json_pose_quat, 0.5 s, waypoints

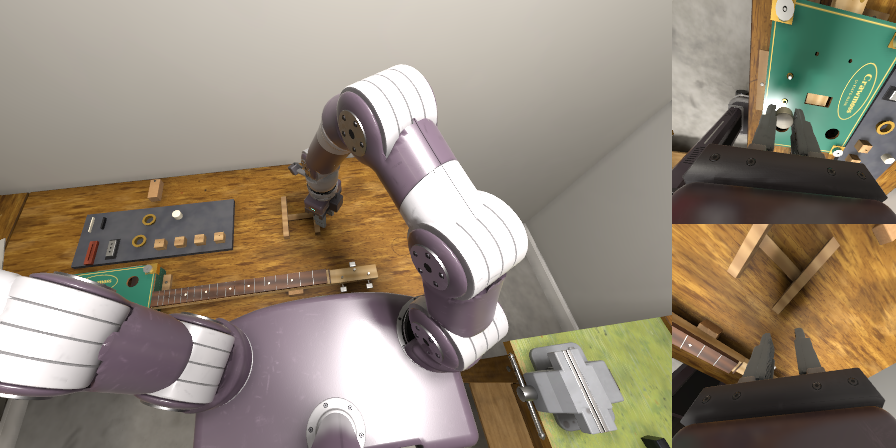R 395 -30 108, 0 0 -100, 80 -60 0, 31. L 190 538 114, 0 -1 -100, 100 0 0, 24. Base. Camera 6 -6 786, 47 -7 -88, -14 -99 0
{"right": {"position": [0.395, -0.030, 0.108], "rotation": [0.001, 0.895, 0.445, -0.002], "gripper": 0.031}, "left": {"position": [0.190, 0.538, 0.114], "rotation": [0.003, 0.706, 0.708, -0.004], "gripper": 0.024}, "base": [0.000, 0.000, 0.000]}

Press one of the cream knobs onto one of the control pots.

{"left": {"position": [0.191, 0.537, 0.104], "gripper": 0.000}}
